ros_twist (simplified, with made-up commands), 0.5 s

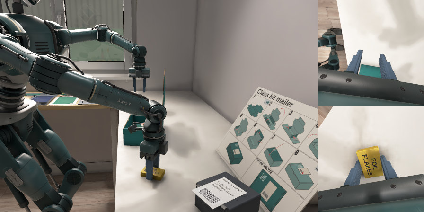R 552 -333 12, -1 -1 -100, 40 92 -1, 44. L 495 266 153, 1 0 -100, 99 -11 1, 40. Base. Camera 526 -1005 441, 6 96 -29, 100 -5 2

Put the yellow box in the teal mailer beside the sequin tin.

right_twist: {linear: {x: -0.001, y: -0.001, z: 0.090}, angular: {x: 0.00, y: 0.00, z: 0.00}}
right_gripper: {position: 0.043}
left_twist: {linear: {x: 0.000, y: 0.000, z: 0.000}, angular: {x: 0.00, y: 0.00, z: 0.00}}
left_gripper: {position: 0.040}
cmd_vel: {linear: {x: 0.000, y: 0.000}, angular: {z: 0.000}}
